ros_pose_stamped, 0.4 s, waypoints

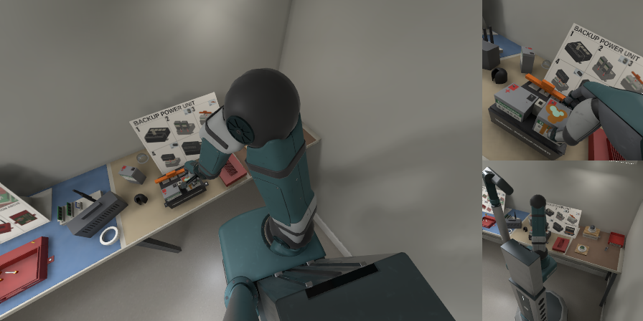R 384 284 915, -8 29 -95, 96 27 0, 41, tips 15 19 124, 20 74 125, 3 75 125. Base. Camera 8 155 1569, 53 -15 -84, -27 -96 0
pose: {position: {x: 0.3843, y: 0.2843, z: 0.9153}, orientation: {x: -0.597, y: -0.788, z: -0.090, w: 0.121}}
gripper: {position: 0.0410}
thumb: {thumb_x: 0.0147, thumb_y: 0.0186, thumb_z: 0.1245}
index: {index_x: 0.0205, index_y: 0.0742, index_z: 0.1252}
middle: {middle_x: 0.0034, middle_y: 0.0749, middle_z: 0.1247}
base: {forward: 0.0000, left: 0.0000, turn_left: 0.000}

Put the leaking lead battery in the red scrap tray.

pose: {position: {x: 0.3901, y: 0.2736, z: 1.0203}, orientation: {x: -0.608, y: -0.779, z: -0.094, w: 0.119}}
gripper: {position: 0.0262}
thumb: {thumb_x: 0.0176, thumb_y: 0.0488, thumb_z: 0.1155}
index: {index_x: 0.0202, index_y: 0.0525, index_z: 0.1193}
middle: {middle_x: 0.0039, middle_y: 0.0643, middle_z: 0.1217}
base: {forward: 0.0001, left: 0.0000, turn_left: 0.000}
